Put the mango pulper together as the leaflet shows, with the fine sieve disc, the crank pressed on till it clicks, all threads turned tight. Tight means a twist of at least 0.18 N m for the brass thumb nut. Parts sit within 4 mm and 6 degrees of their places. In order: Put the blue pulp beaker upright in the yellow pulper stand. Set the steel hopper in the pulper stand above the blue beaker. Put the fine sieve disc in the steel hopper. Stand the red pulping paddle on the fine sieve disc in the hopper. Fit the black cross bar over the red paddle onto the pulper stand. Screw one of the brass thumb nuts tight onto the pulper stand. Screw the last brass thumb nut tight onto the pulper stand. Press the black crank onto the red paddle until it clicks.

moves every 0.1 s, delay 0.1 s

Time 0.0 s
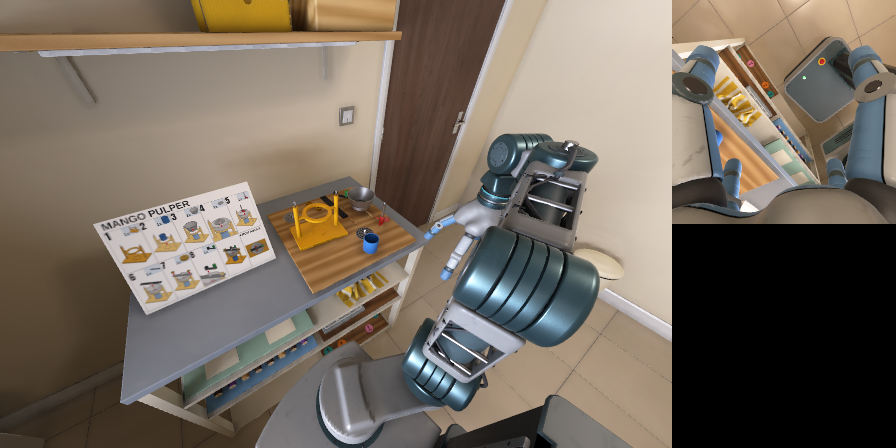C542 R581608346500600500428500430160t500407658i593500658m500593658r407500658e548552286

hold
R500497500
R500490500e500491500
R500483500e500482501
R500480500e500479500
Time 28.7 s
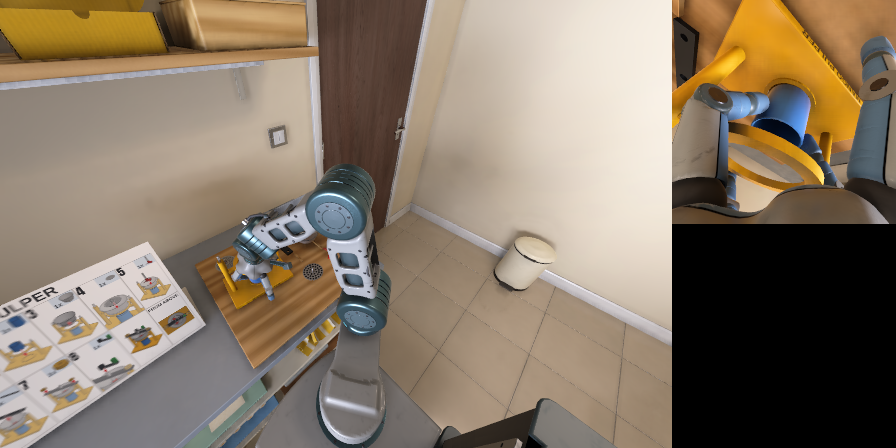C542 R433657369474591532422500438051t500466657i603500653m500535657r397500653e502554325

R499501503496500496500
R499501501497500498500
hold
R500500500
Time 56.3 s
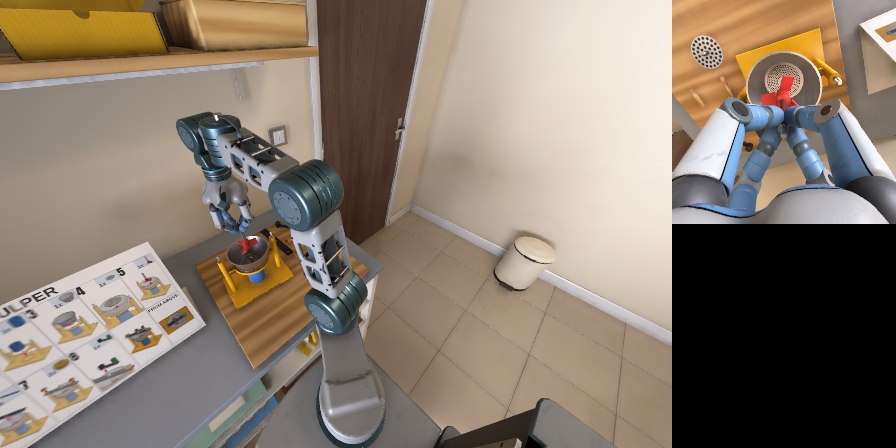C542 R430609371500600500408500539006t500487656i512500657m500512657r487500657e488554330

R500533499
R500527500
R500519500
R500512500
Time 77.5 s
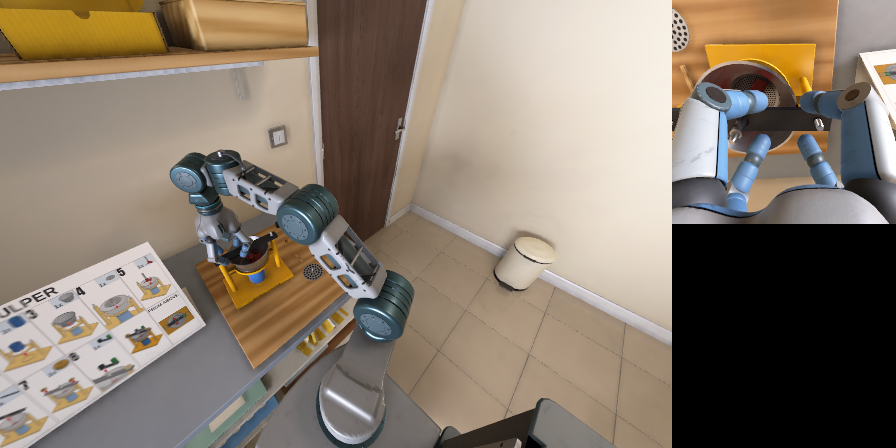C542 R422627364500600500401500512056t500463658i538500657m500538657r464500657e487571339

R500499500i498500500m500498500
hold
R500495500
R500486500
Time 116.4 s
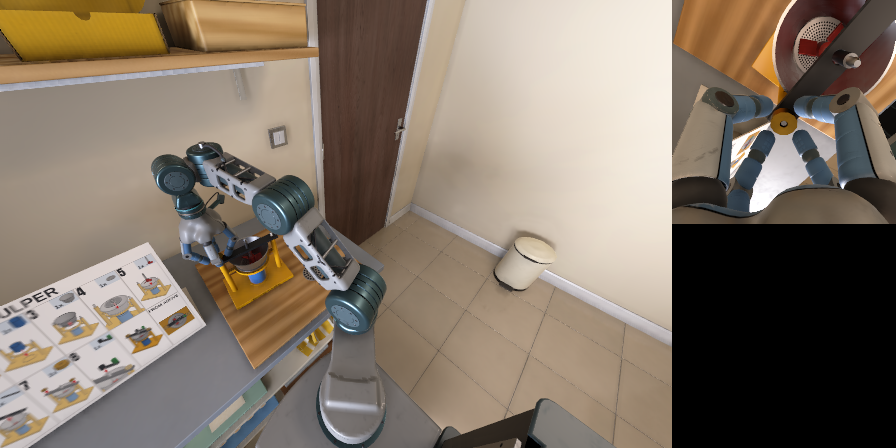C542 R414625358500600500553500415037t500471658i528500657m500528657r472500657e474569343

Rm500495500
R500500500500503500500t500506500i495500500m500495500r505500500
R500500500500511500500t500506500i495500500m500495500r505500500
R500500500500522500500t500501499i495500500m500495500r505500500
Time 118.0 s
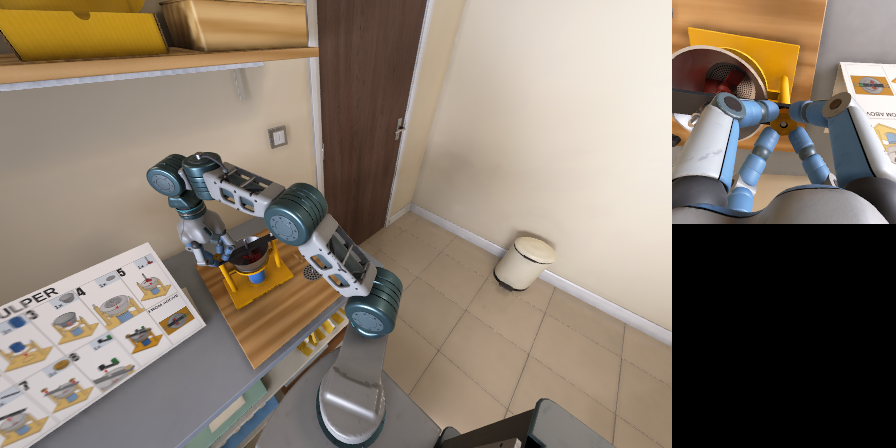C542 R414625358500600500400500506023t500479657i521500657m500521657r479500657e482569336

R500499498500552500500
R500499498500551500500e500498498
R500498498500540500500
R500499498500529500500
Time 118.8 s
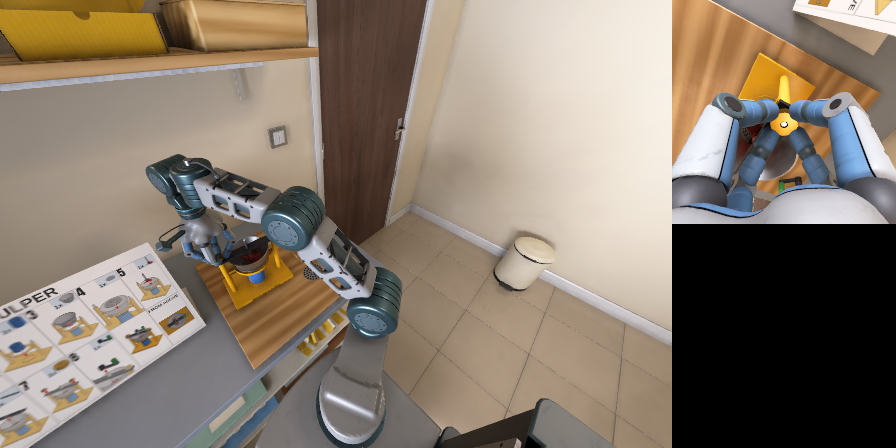C542 R414625358500600500463500593023t500479657i521500657m500521657r479500657e481569333

R500498498500523500500
R499499498500523500500
R499499498500523500500e503501502
R499498498500522500500
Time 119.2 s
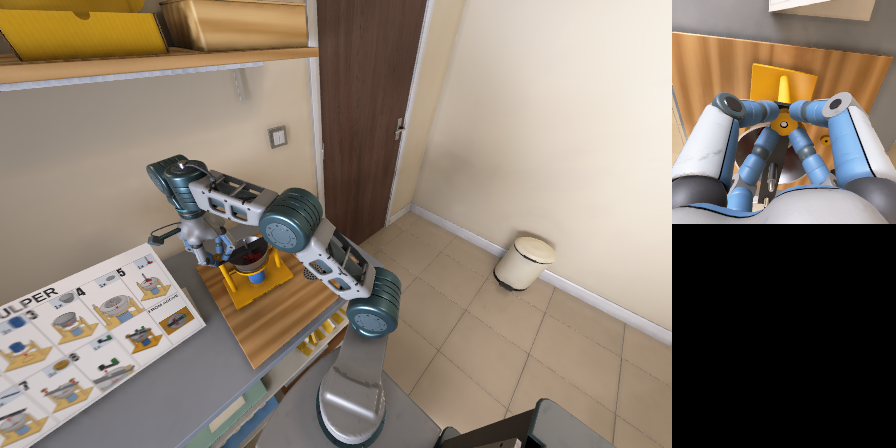C542 R414625358500600500498500600023t500480657i521500657m500521657r479500657e480570332

R499498498500522500500
R499499498500523500500
R499498498500523500500
R499498499500523500500
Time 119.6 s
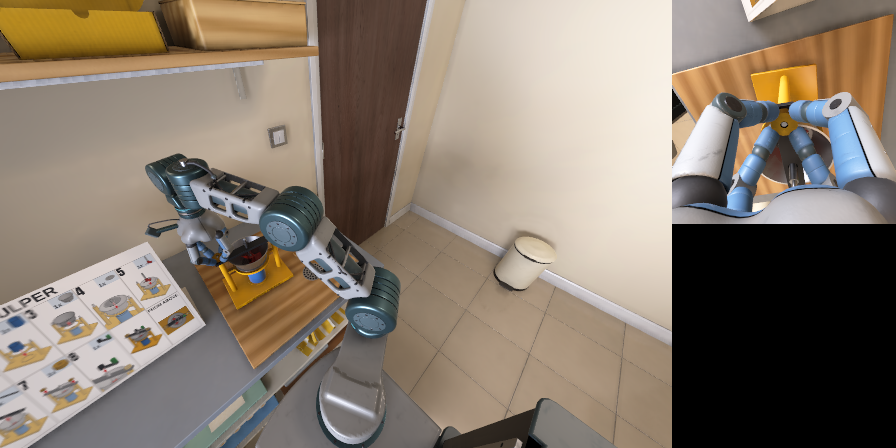C542 R414625358500600500535500594023t500480657i521500657m500521657r479500657e480569332

R499499499501523500500t500508497m499487494
R499499498501523500500
R499498499500523500500
R499498499500523500500
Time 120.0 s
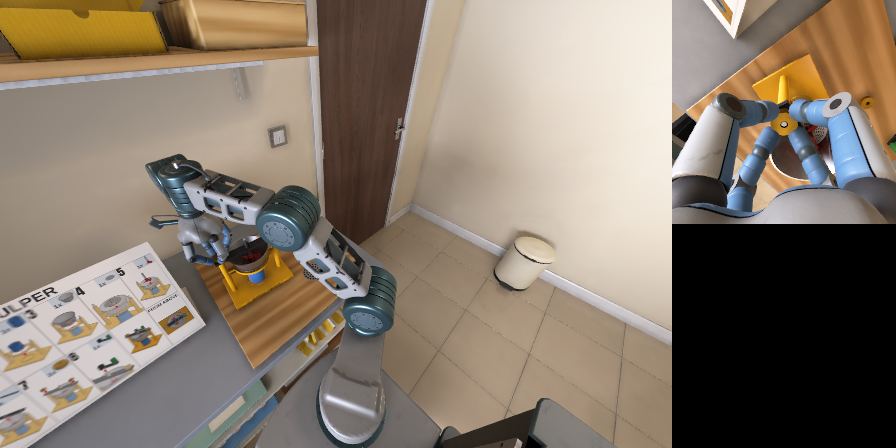C542 R414625358500600500562500578023t500479658i521500657m500521657r479500657e479568331

R499499498500523501500
R499499499500523501500
R499498499500523500500
R499499499500523499500
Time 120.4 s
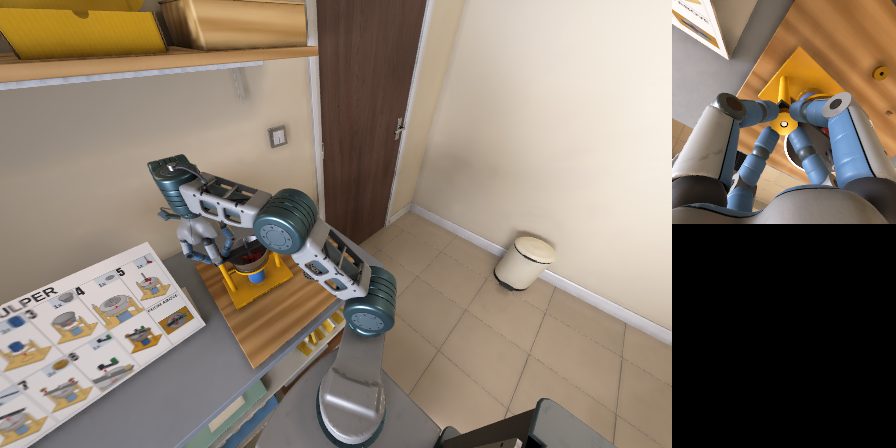C542 R414625358500600500585501553023t500479658i521500657m500521657r479500657e477569331

R499499499501523500500
R499498499501523500500
R499498499500523500500
R499499499500522500500m499488494e499499500
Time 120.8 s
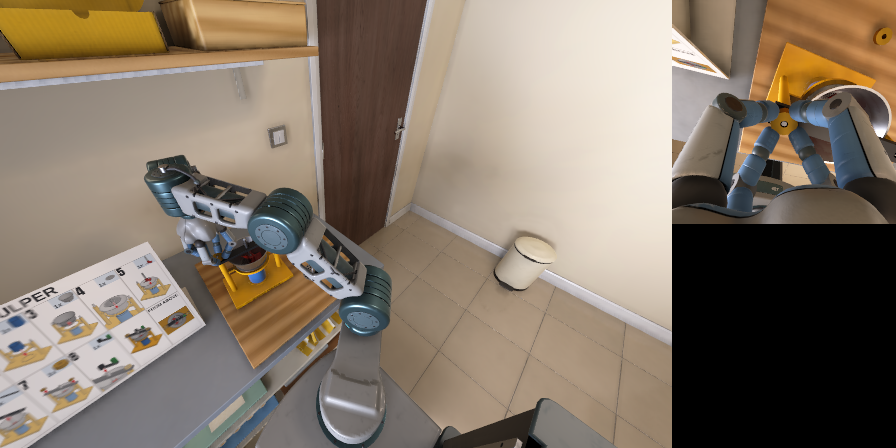C542 R414625358500600500599500517023t500479658i521500657m500521657r479500657e475569330

R499499499500517500500
R500500500500496500500
hold
R500499500500496500500
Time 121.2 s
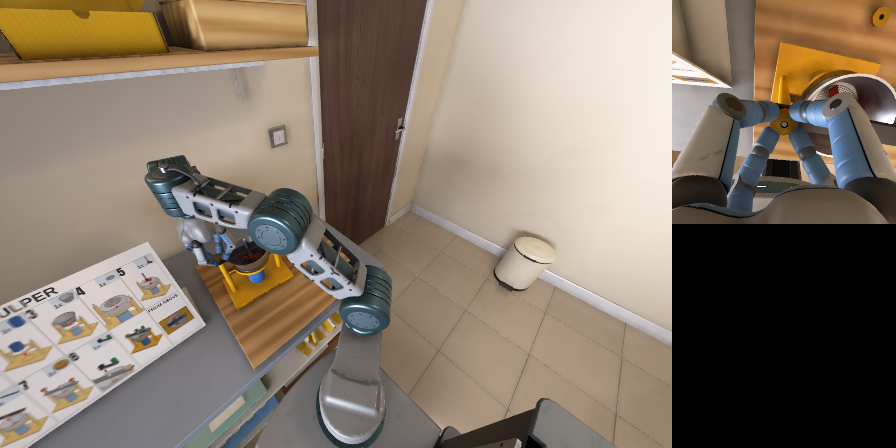C542 R414625358500600500599500511023t500479658i521500657m500521657r479500657e475569330

hold
hold
R500500500500507500500t500505498i492500496m499491496r509500496
R500500500500513500500m499491496
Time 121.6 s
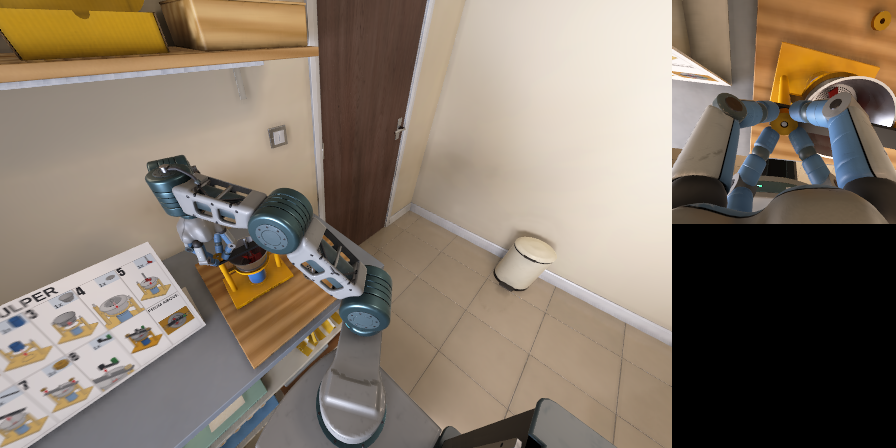C542 R414625358500600500600500508023t500479658i521500657m500521657r479500657e475569330

R500499500500515500500t500506498i491500496m499491496
R500500500500514500500t500507497i489500495m499489495r511500495
R500500500500509500500t500508496i488500494m499488494r512500494
R500500500500504500500i487500494m499487494
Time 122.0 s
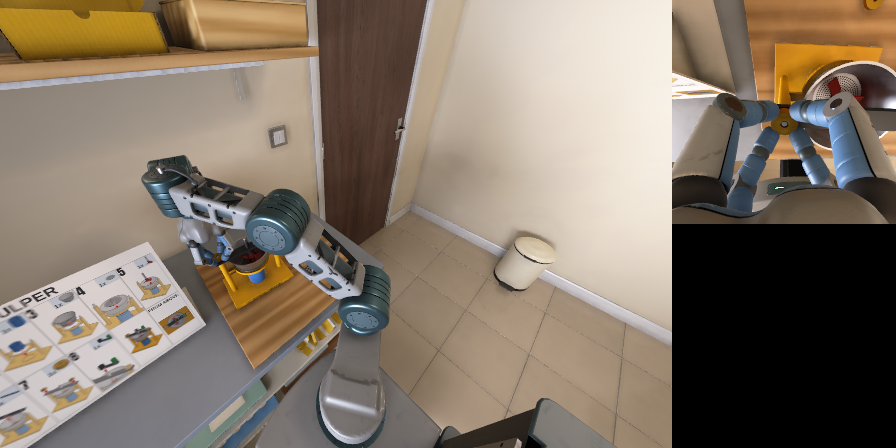C542 R414625358500600500600500490023t500479658i522500657m500521657r479500657e474569330

Rm499488495
Rm499488495
Rm499488495
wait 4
Rt500504498i494500497m499494497r506500497
Rt500501500i499500500m500501500r499500500
Rt500498500i502500500m500502500r498500500
Rt500496500i504500500m500504500r496500500
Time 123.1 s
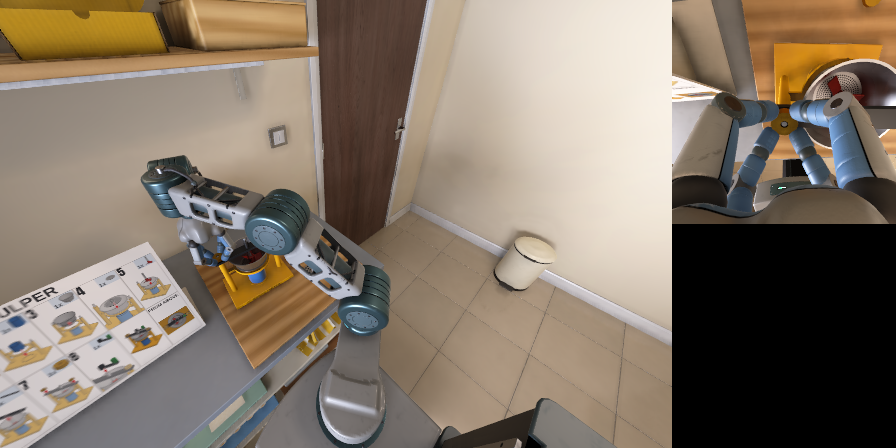C542 R414625358500600500599500490025t500479658i522500658m500523657r478500657e474569330

Rt500489500i511500500m500510500r490500500
Rt500488500i511500500m500510500r489500500
Rt500493500i507500500m500507500r493500500
hold
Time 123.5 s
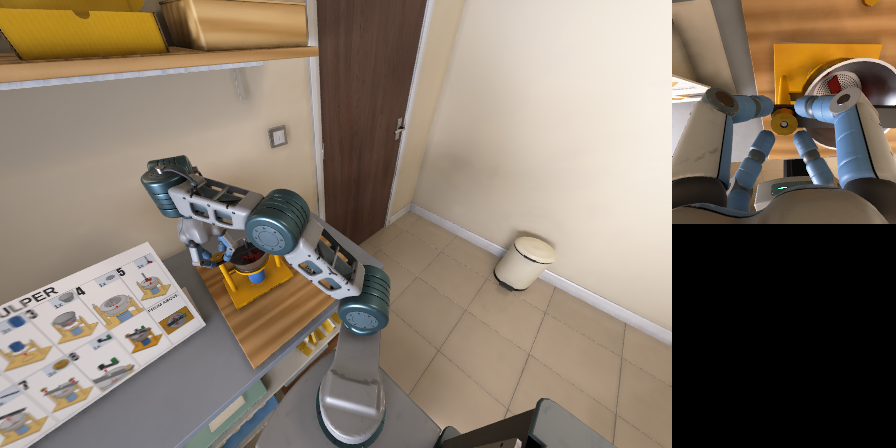C542 R414625358500600500599500489043t500469658i531500658m500531658r470500657e474569330

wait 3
R500499500
R500493500
R500483500
R501478505t500501500i499500500m500499500r501500500
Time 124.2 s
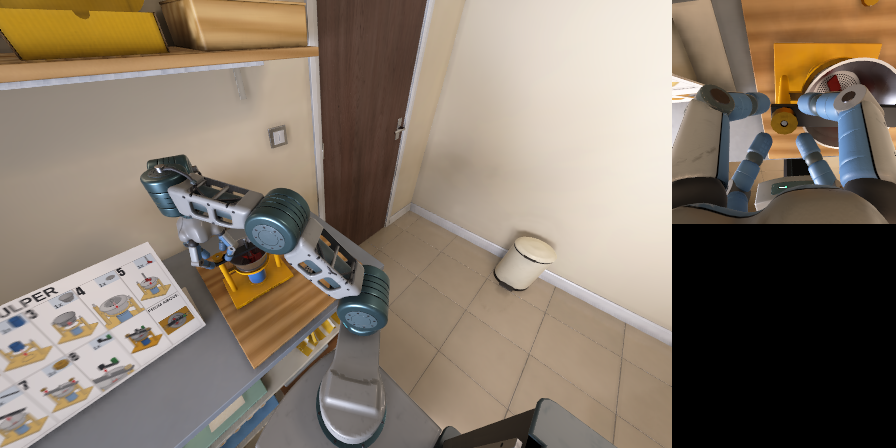C542 R414623358500600500599500489048t500467658i533500658m500533657r467500657e474566330

R502480515
R503483523
R504488528
R506499542e496498513
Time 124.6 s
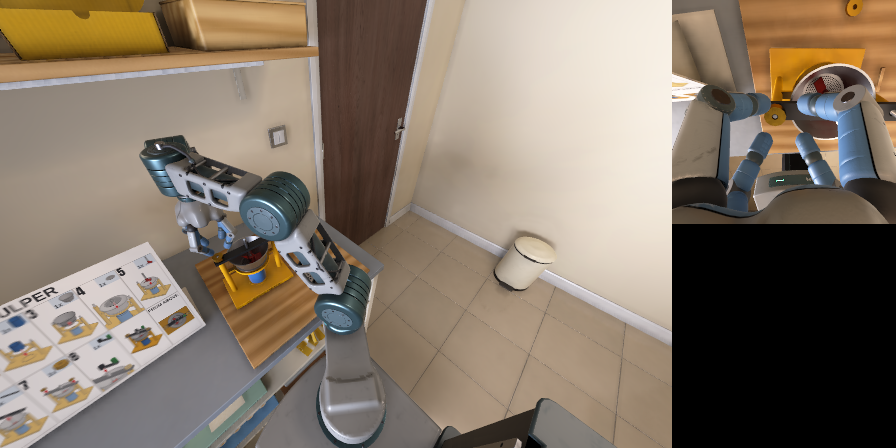C542 R414615364500600499599500489046t500468658i532500658m500533657r468500657e474560331

R508511557e494509526
R510520565e493518535
R508525561501500500500
R507531553501496501500
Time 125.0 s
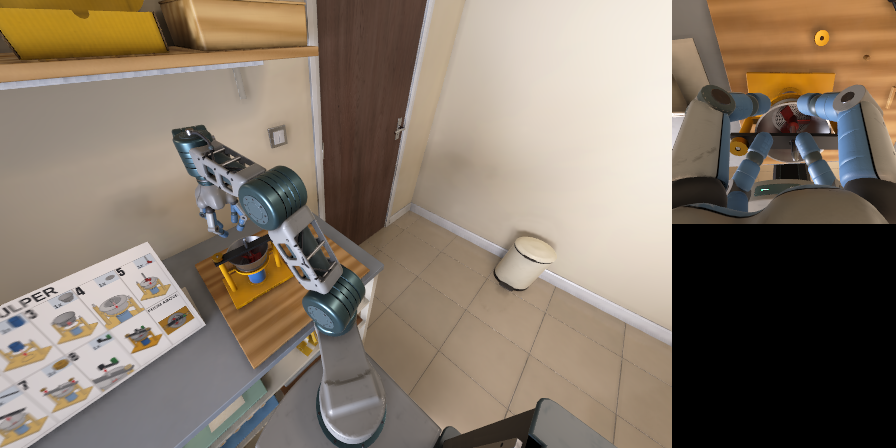C542 R417619385501600499599499489046t500468658i532500658m500533657r468500657e471562340

R505534543501489501500
R506529529501475501500
R502520515501461501500
R501516509500455500500
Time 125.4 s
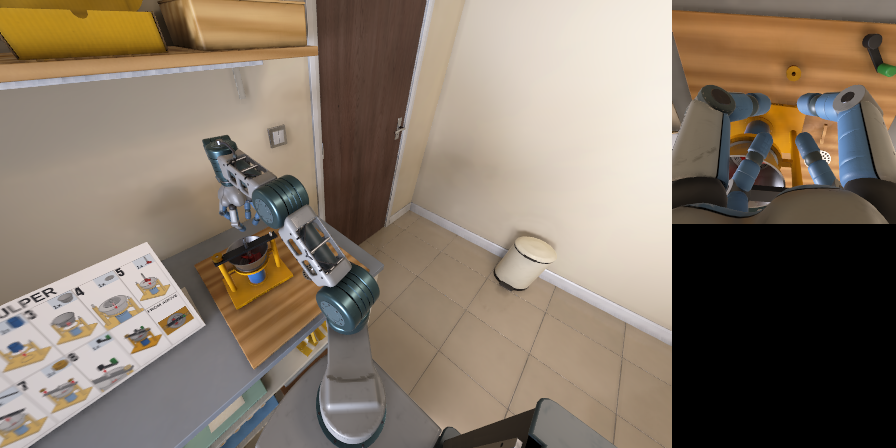C542 R420632403500600500600500509046t500468658i532500658m500533657r468500657e470575353

R502515509500454500500e504502507
R500517507500454501500e503497506
R500517505500454501500e503500504
R501517504500455500500e500505503
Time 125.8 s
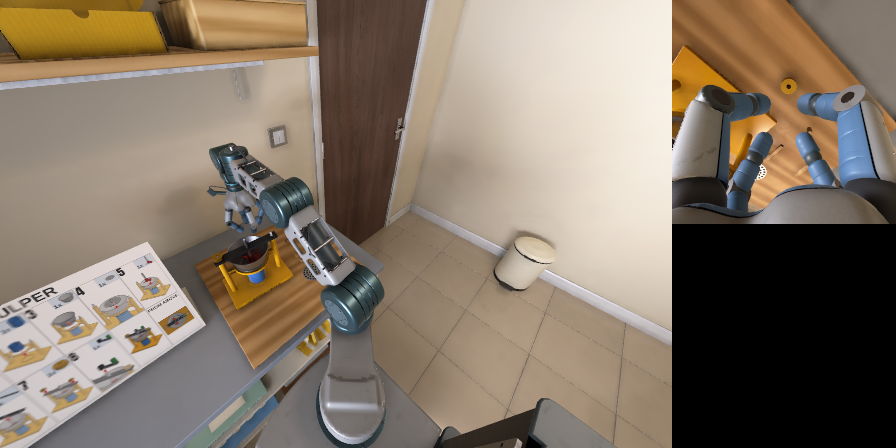C542 R420639407500600500572500570046t500468658i532500658m500533657r468500657e472577357

R501518504500455500500e501507503
R500517502500456500500e501508503
R501516501500459500500
R500512501500467501500
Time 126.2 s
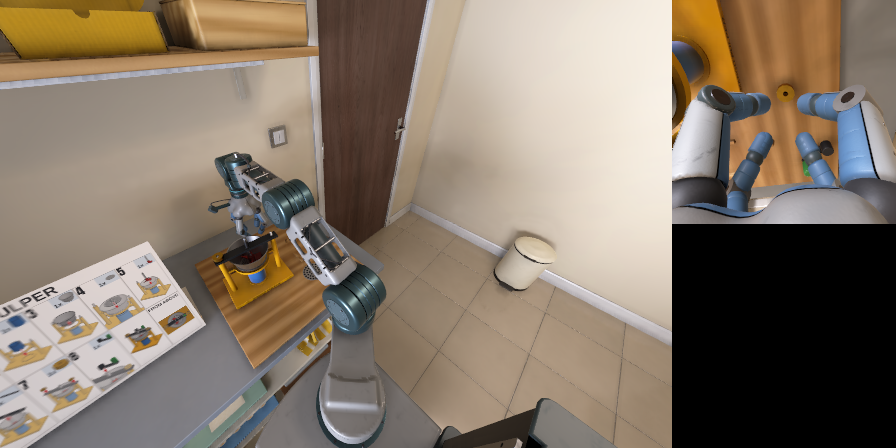C542 R421646408500600500513500599046t500468658i532500658m500533657r468500657e472580359

R500509500500477500500
R500504500500488500500
hold
hold
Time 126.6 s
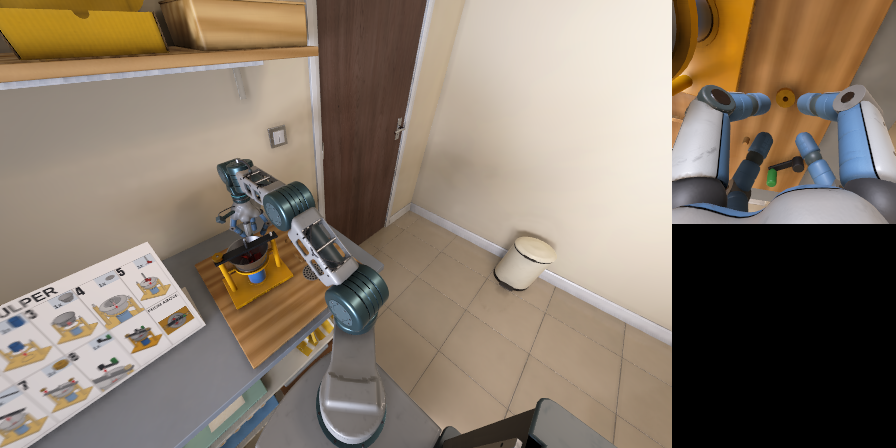C542 R420651409500600500476500597046t500468658i532500658m500533657r468500657e473581359

R500510501
R500522501
R500532500
R500535500
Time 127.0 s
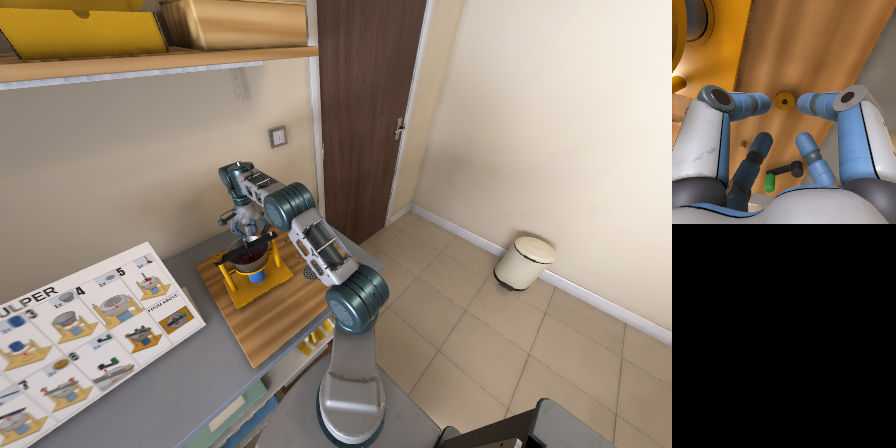C542 R420655409500600500476500597046t500468658i532500658m500533657r468500657e473583360

R500529500
R500520500
R500510500
hold
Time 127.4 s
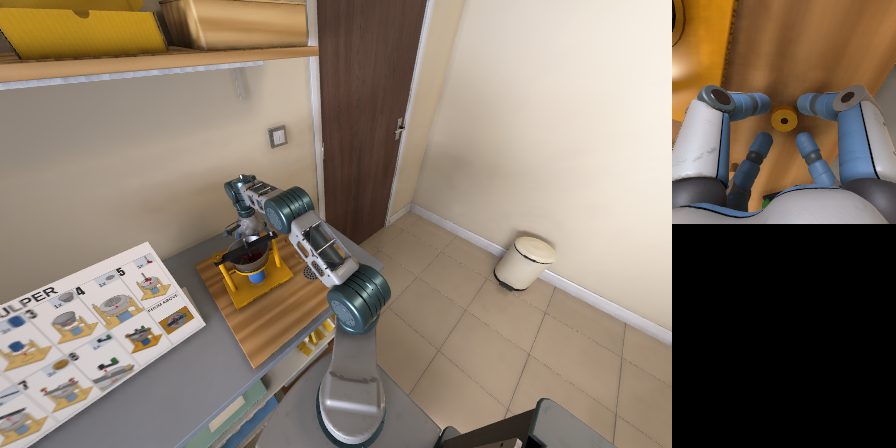C542 R420667409500600500476500597046t500468658i532500658m500533657r468500657e472586361

hold
hold
Rt500506500i495500500m500495500r504500500
hold
Rt500506500i495500500m500495500r505500500
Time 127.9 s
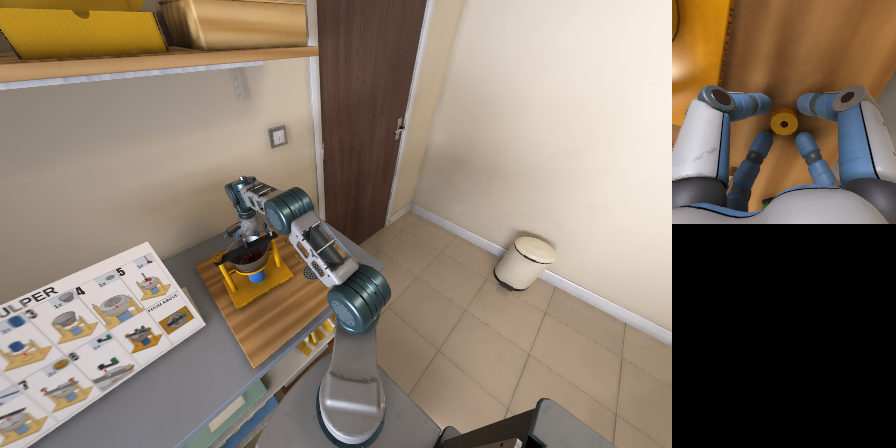C542 R420668409500600500476500597044t500469658i531500658m500532657r469500657e472586361

Rt500506500i495500500m500495500r505500500
Rt500506500i495500500m500495500r504500500
Rt500506500i495500500m500495500r505500500
Rt500506500i495500500m500495500r505500500
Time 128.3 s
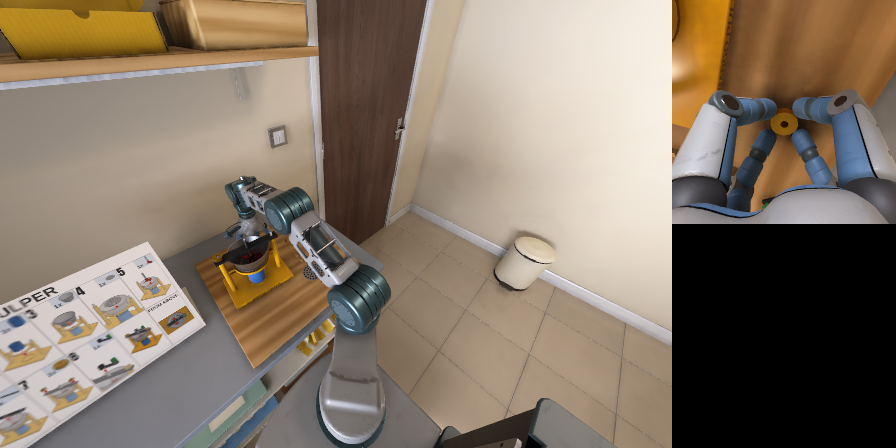C542 R420668409500600500476500597028t500478658i524500658m500525658r475500657e472586361

Rt500501499i495500500m500500499r505500500
Rt500503498i497500498m500497498r502500499
Rt500506497i493500496m500491496r506500497
Rt500509496i489500494m500487495r510500495
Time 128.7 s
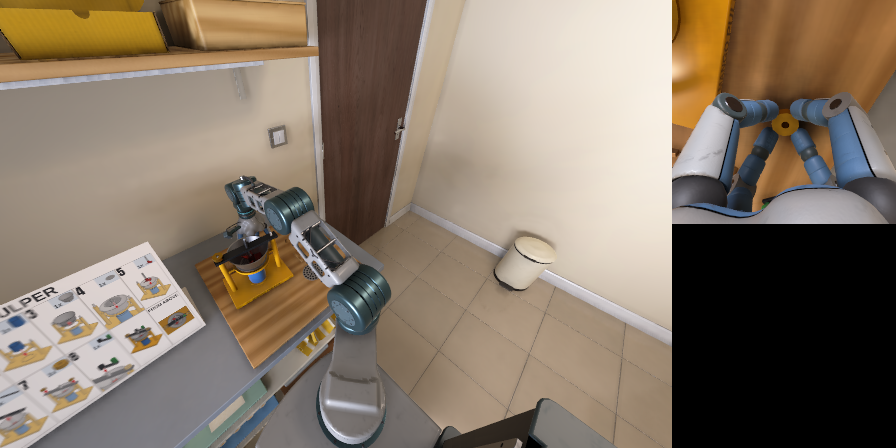C542 R420668409500600500476500597027t500479658i523500658m500525658r477500658e472586361

Rt500510496i487500494m500486494r512500494
Ri488500495
R500499500
R501493500e503500499
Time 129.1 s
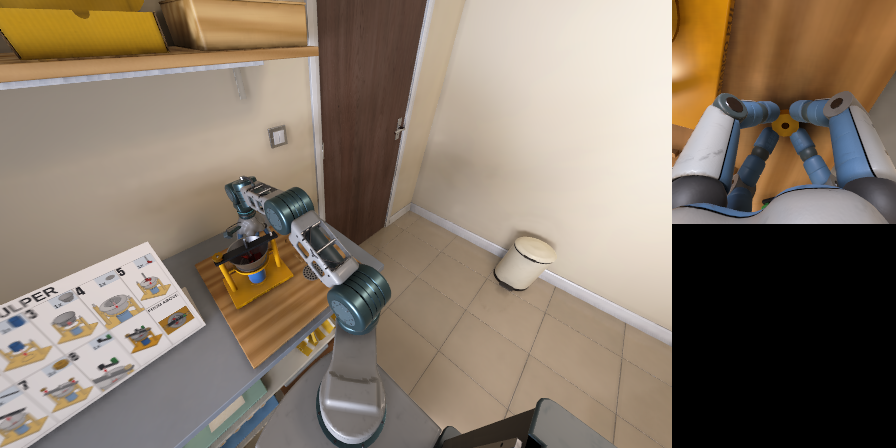C542 R420668409500600500476500597024t500481657i521500657m500523657r478500657e472586361

R503482500e505496498
R513471502
R527461504
R538454505
